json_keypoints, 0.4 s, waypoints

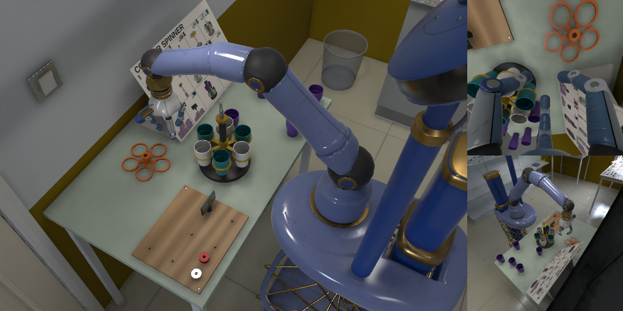R 591 45 161, -1 0 -100, 74 -67 0, 45, tips 0 -31 146, 27 16 147, -26 15 147. Base. Camera -34 688 1156, 32 -52 -79, -86 -50 -2
{"arm": {"points": [592.3, 46.0, 281.3, 566.8, 67.2, 161.4, 615.4, 23.7, 161.1], "thumb": [0.0, -30.6, 146.4], "index": [26.6, 15.6, 146.7], "middle": [-26.3, 15.1, 146.5]}, "base": [0.0, 0.0, 0.000]}

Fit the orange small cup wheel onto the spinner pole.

{"arm": {"points": [675.2, 98.1, 176.4, 650.1, 118.2, 56.3, 701.7, 78.1, 56.6], "thumb": [0.0, -29.6, 146.4], "index": [25.1, 14.7, 146.7], "middle": [-25.4, 14.7, 146.5]}, "base": [0.0, -0.1, 0.000]}
